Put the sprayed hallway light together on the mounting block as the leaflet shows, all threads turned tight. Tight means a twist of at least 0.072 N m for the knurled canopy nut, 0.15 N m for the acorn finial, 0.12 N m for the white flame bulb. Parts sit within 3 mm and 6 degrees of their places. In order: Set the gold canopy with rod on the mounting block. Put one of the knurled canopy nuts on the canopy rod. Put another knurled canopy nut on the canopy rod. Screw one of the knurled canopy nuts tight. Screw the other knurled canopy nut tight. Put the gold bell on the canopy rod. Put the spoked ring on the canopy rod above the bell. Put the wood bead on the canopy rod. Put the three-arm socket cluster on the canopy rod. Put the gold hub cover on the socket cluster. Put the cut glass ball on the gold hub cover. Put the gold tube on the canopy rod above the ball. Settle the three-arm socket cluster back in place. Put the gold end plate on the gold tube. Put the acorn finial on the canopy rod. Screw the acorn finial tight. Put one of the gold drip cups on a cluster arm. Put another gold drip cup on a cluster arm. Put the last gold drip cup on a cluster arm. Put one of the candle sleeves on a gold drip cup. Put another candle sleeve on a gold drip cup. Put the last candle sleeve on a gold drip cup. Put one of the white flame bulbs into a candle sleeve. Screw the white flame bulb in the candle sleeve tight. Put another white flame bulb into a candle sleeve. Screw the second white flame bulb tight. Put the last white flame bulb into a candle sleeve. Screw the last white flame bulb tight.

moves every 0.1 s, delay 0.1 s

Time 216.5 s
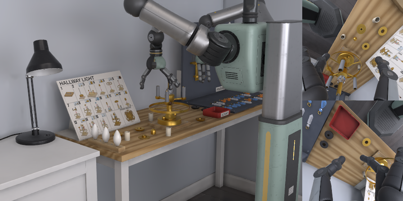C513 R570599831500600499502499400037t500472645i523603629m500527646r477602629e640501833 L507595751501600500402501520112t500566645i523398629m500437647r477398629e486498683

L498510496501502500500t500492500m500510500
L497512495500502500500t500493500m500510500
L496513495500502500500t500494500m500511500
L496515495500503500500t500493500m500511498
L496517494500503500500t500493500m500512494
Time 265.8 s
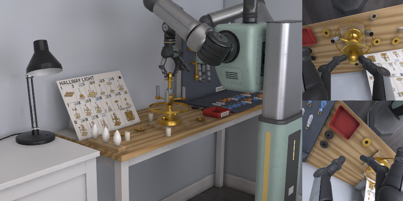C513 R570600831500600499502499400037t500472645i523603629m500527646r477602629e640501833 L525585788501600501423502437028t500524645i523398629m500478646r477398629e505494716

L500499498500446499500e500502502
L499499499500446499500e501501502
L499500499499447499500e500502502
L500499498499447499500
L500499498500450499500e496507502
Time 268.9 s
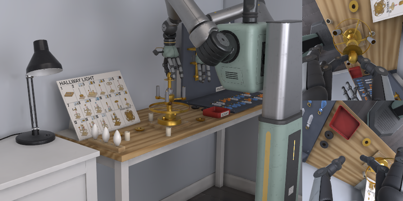C513 R570600831500600499502499400037t500472645i523603629m500527646r477602629e640501833 L524585787502600501472499596019t500520645i523420644m500483646r477422645e521478714

L500499499501555501500e500502502
L500499499501555501500e498503502
L500499499501555501500e500501502
L500499499501554501500e501501502
L500499499501554502500e499502501
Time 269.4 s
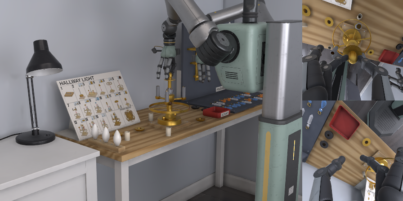C513 R570599831500600499502499400037t500472645i523603629m500527646r477602629e640501833 L524586788502600501566498575019t500520645i523422645m500483646r477422645e521478714

L500499499501554501500e498503501
L500499499501554501500e501500501
L500499499501554501500e501501502
L500499499501554501500
L500499499501551501500
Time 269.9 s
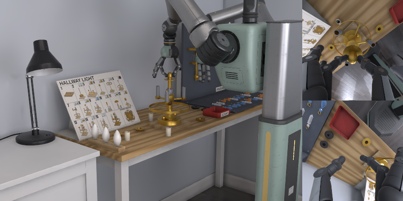C513 R570600831500600499502499400037t500472645i523603629m500527646r477602629e640501833 L524586788501600501599499485019t500520645i523422645m500483646r477422645e522478714

L500499499500532501500
L500499499500511500500
hold
hold
L500499499500498500500t500493498m500509497
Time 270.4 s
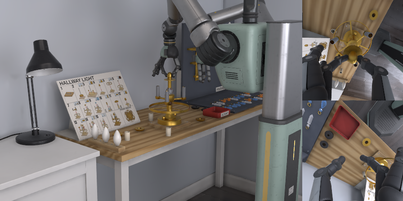C513 R570599831500600499502499400037t500472645i523603629m500527646r477602629e640501833 L524586788501600501590499457019t500520645i523422645m500483646r477422645e525477714

L500499499500492500500t500498499m500503499
L500499499500475499500t500501500m500499500
L500499498500457499500
L500499498500447499500t500501500m500499500
L500499498499446499500m500499500
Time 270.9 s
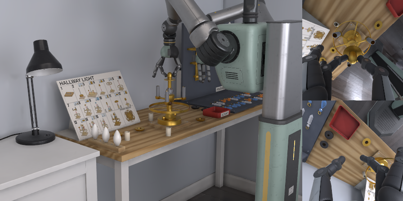C513 R570600831500600499502499400037t500472645i523603629m500527646r477602629e640501833 L524586788501600501599499511023t500522645i523422645m500481646r477422645e519480714

L500499498499446499500t500503500i500498499m500497500r500498499
L501500498500447499500
L500499498500446499500
L500499497499446499500i500489494r500488493
L501499498499447499500i500484491r500484491
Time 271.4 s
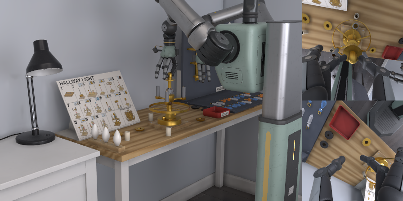C513 R570599831500600499502499400037t500472645i523603629m500527646r477602629e640501833 L524585788501600501544498590028t500524645i523418643m500478646r477418643e511486714

L501500498499446499500i500486491r500484490
L501500498500447499500i500489493r500488491e491512504
L501499498500446499500i500492494r500492493
L500499499499446499500i500494495r500494495
L500500499499446499500i500497497
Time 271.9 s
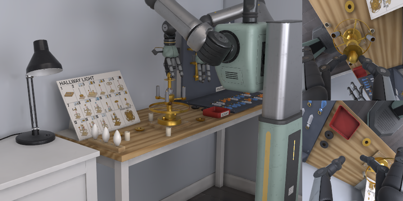C513 R570599831500600499502499400037t500472645i523603629m500527646r477602629e640501833 L525585787502600501457499590029t500524645i523400632m500478646r477400631e507491715

L501500499499445499500i500498498e498506503
L501499499500446499500e501501502
L501499499500446499500e501500502
L500499498499447499500i500498498e500502502
L500499498499446499500e503499502
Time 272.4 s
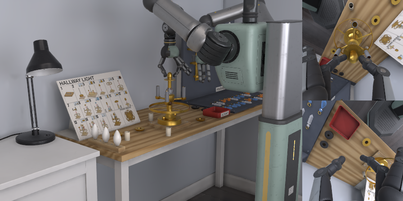C513 R570599831500600499502499400037t500472645i523603629m500527646r477602629e640501833 L525585788501600501400501502029t500524645i523403634m500478646r477398629e505495716

L500499499500446499500e501501502
L500499499500446499500i500497498e501500501
L500499499500447499500e500503502
L500499499499446499500i500496497e501501502
L500499498499445499500i500495496e499502502
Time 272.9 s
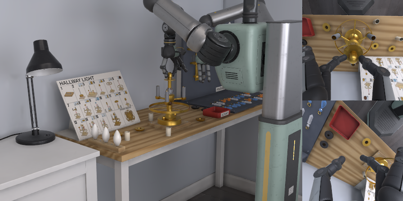C513 R570599831500600499502499400037t500472645i523603629m500527646r477602629e640501833 L525585788501600501444501417029t500524645i523401632m500478646r477398629e505495716

L500499498500446499500e501500501
L500500499500446499500e499503501
L499499499500446499500e497506502
L499499498500450499500e499502501
L499500497500468499500
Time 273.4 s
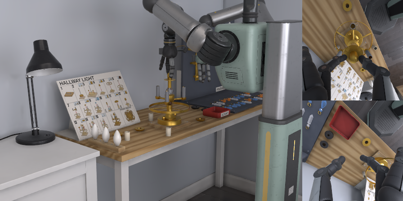C513 R570599831500600499502499400037t500472645i523603629m500527646r477602629e640501833 L524585788501600501539501408029t500524645i523397629m500478646r477398629e504495716

L500499498500488500500
hold
hold
Lt500497500m500501500
L501500498500501500500t500494500m500505500
hold
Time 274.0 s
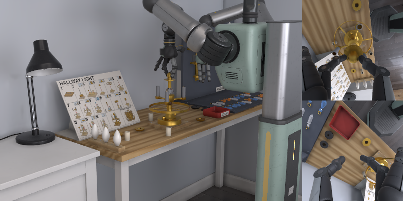C513 R570599831500600499502499400037t500472645i523603629m500527646r477602629e640501833 L524585788501600501548500412027t500523645i523397629m500479646r477398629e505495716

L500499498500501500500t500494500m500505500
L500499499t500498499m500501500
L500499499500501500500t500489496i500502502m500515494r500503502
Lt500479490i500505504m500529485r500506505
L500499499500501500500t500472486i500506505m500538478r500506505
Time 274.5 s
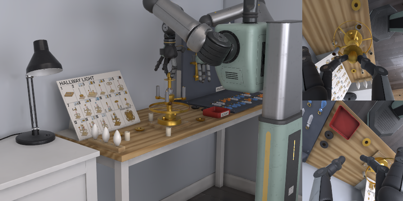C513 R570599831500600499502499400037t500472645i523603629m500527646r477602629e640501833 L524586788501600501546500411019t500520645i523398630m500483646r477400631e505495716

L500499499501501500500i500506505r500506505
L500498499501505500500i500506505r500506505
L500498499500523500500i500506505r500507505
L501498499500542501500i500507505r500507504e509489500
L501498499501552501500r500506504
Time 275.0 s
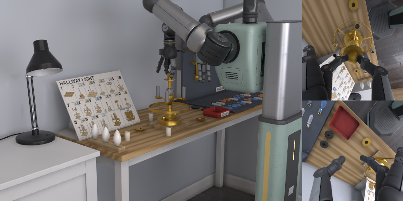C513 R570599831500600499502499400037t500472645i523603629m500527646r477602629e640501833 L524586788501600501525500403017t500519645i523407638m500484645r477409638e506493716

L501498499501554501500r500507504
L501498499501553501500i500502501r500507504e512487499
L501498499501553501500i500502501r500504502
L501497499501554501500i500503501r500503501
L501498498500553501500i500504502r500503501e513488500
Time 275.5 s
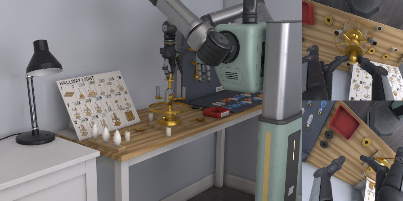C513 R570599831500600499502499400037t500472645i523603629m500527646r477602629e640501833 L524586788501600501433502426017t500519645i523413641m500484646r477418643e511487715

L501498498500554501500i500504502r500503501
L502497498501554501500i500505503r500503501
L502498498501553501500e514489500
L501498498501552501500
L501498498501552501500
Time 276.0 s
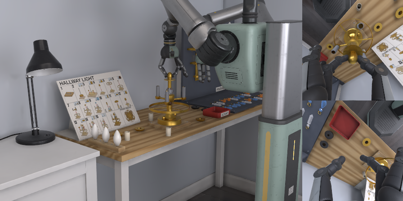C513 R570599831500600499502499400037t500472645i523603629m500527646r477602629e640501833 L524586788501600501401501516017t500519645i523419644m500484645r477422645e519480714

L501498498501554501500e508495502
L501497498501554501500e504498502
L501498498501553501500e501501501
L501498498501552502500e500501501
L501497498501553502500e500501502
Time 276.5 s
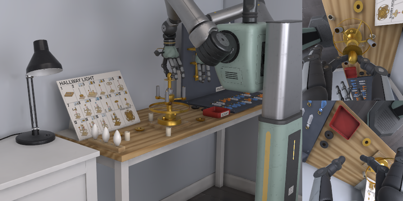C513 R570600831500600499502499400037t500472645i523603629m500527646r477602629e640501833 L524586788502600501451500587017t500519645i523420645m500484645r477422645e521479714

L500498498501553501500e500501501
L500498498501551501500e499501501
L500497498501540501500
L500498498501529501500e499501501
L500498498501523500500e496503500
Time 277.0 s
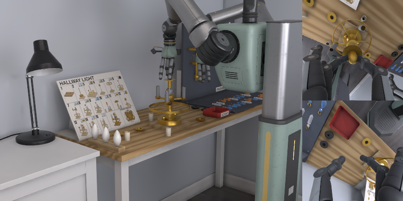C513 R570599831500600499502499400037t500472645i523603629m500527646r477602629e640501833 L524586788501600500543499590017t500519645i523420645m500484645r477422645e521478714

L500498498501522500500
L500498498501522500500e501500501
L500498498501521500500e497503501
L500498498501517500500
L500497498501511500500
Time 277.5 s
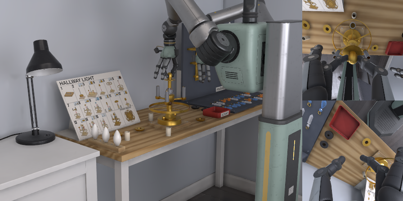C513 R570600831500600499502499400037t500472645i523603629m500527646r477602629e640501833 L524586788501600501574499567017t500519645i523420645m500484645r477422645e521479714

L500498499501508500500
L500498499500507500500
L500497498500508500500
L500498498501508500500
L500498498501508500500e496503500
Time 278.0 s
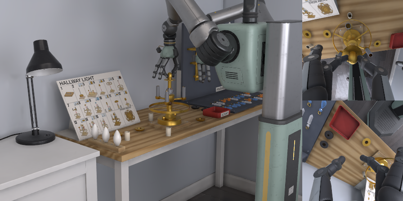C513 R570599831500600499502499400037t500472645i523603629m500527646r477602629e640501833 L524586788501600500583499556017t500519645i523420645m500484645r477422645e522478715

L500497498501508500500
L500498499500508500500e495504501
L500498499500507500500
L500497499501507500500
L500498498501509500500
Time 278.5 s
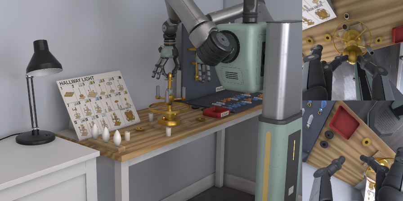C513 R570599831500600499502499400037t500472645i523603629m500527646r477602629e640501833 L524586788501600500590499544017t500519645i523420645m500484645r477422645e520479715

L500498499501515500500
L500497499500519500500
L500498499500516500500
L500498499500511500500e496503501
L500497499501508499500
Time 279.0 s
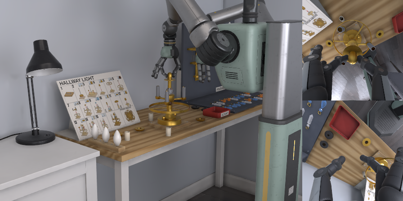C513 R570599831500600499502499400037t500472645i523603629m500527646r477602629e640501833 L524586788501600501598499519017t500519645i523420645m500484645r477422645e522478715

L500498499501508499500
L500499498500499500500
hold
L500499499500499500500
hold
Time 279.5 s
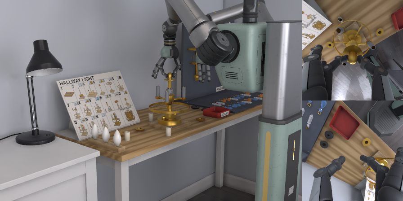C513 R570600831500600499502499400037t500472645i523603629m500527646r477602629e640501833 L524586788501600501599499517017t500519645i523420645m500484645r477422645e521479715

hold
L501499500500503500500
L502499502500505501500
hold
hold
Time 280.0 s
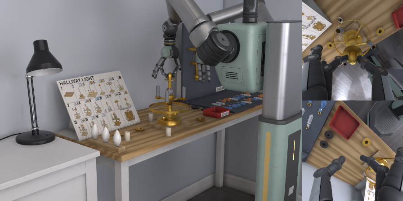C513 R570599831500600500502500400037t500472645i523603629m500527646r477602629e640501833 L524586788500600500599500513017t500518644i523420645m500484646r477422645e522479715

hold
L500499499500500500500
hold
hold
hold
R500509493500501500500t500497500m500503501 L501499501t500483493m500523489
